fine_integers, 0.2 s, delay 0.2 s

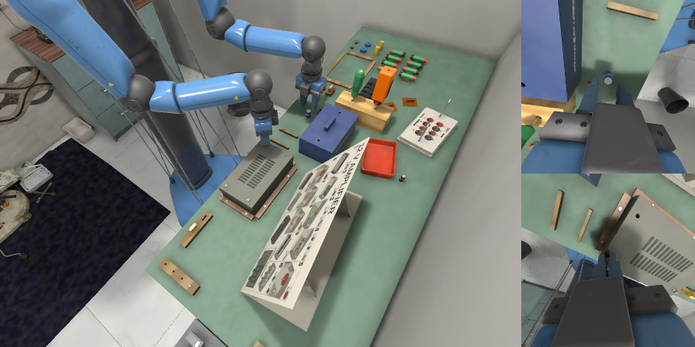R 397 41 93, -1 0 -100, 65 -76 -1, 8. L 421 284 62, 0 0 -100, -100 -1 0, 34. Base. Camera 782 -399 780, -39 39 -83, 80 59 -9
39693,4133,9266,-29453,-10800,70,759,42082,28361,6179,-22265,22133,-48,3440,0,0,0

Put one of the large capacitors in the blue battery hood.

40115,580,12649,-29457,-10801,84,0,41990,28447,3489,-22269,22131,-47,3440,-9,12,2
